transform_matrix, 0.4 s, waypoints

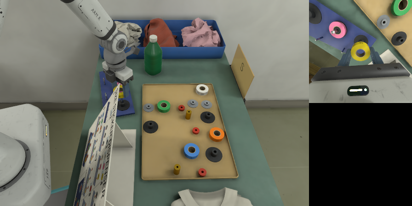R 447 225 100, 0 1 -100, 50 -86 0, 53. Base. Camera 365 -398 720, 22 62 -75, 95 -32 1
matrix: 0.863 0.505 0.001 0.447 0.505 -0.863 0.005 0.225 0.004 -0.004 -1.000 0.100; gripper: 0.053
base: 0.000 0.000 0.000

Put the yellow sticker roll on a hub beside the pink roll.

matrix: 0.863 0.504 0.003 0.448 0.504 -0.863 -0.004 0.225 0.001 0.004 -1.000 0.082; gripper: 0.048
